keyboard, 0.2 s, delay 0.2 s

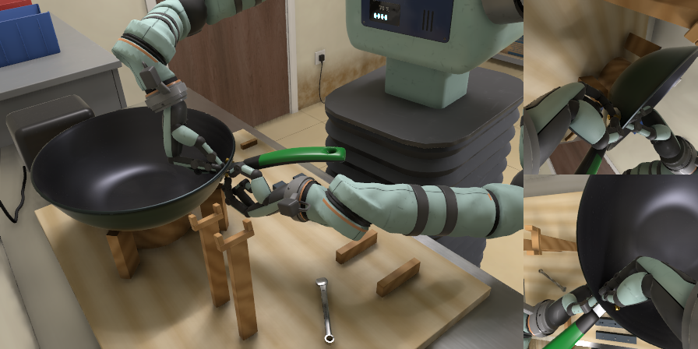R -97 381 600, 83 46 -31, -51 86 -9, 0, tips 10 37 104, 18 38 104, 3 40 105. L -82 397 600, -70 -45 55, 42 -89 -19, 0, tips 15 -28 91, 17 -45 91, 5 -37 55. Base. Camera 1397, -4 56 83, 100 7 0

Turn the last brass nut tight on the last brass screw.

L> d1 r1 s1 i15 e5 l6 z6 index -1 -5 0 middle 0 0 2
